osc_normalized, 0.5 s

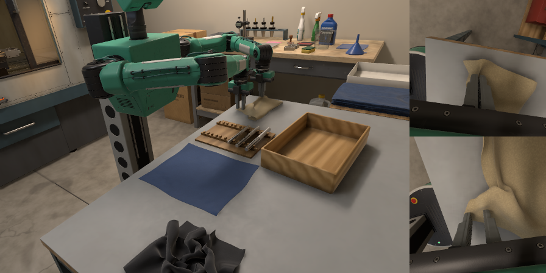R 407 242 18, 0 -1 -100, 99 -11 1, 20. L 461 397 35, 1 0 -100, 99 -11 1, 2. Base. Camera 858 -877 514, -45 76 -48, 87 48 -6

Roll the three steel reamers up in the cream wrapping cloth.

[0.001, 0.001, -0.028, 0.000, 0.000, 0.000, 0.64, 0.000, 0.000, 0.000, 0.000, 0.000, 0.000, 0.97, 0.000, 0.000, 0.000]
